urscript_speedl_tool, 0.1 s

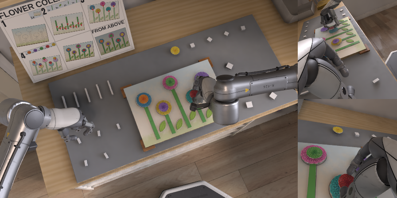R 163 1037 362, -28 96 4, 11 -1 99, 14, tips 16 30 122, 18 72 124, 7 47 76, -11 45 67. L -220 940 187, 12 96 -26, -91 0 -41, 9, tips 17 -33 122, 18 -69 124, 7 -47 80, -11 -43 71. Base. Camera 1089, 0 95 31, 100 0 0

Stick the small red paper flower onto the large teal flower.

speedl(in_tool([-0.008, -0.009, 0.035, 0.03, 0.01, 0.04]), a=5) # right
rq_move(231) # right
set_thumb([0.000, 0.000, 0.000]) # right
set_index([0.000, 0.000, 0.000]) # right
set_middle([0.000, 0.000, 0.000]) # right
set_ring([0.000, 0.000, 0.000]) # right
speedl(in_tool([0.000, 0.000, 0.000, 0.00, 0.00, 0.00]), a=5) # left
rq_move(233) # left
set_thumb([0.000, 0.000, 0.000]) # left
set_index([0.000, 0.000, 0.000]) # left
set_middle([0.000, 0.000, 0.000]) # left
set_ring([0.000, 0.000, 0.000]) # left
set_base([0.000, 0.000, 0.00])
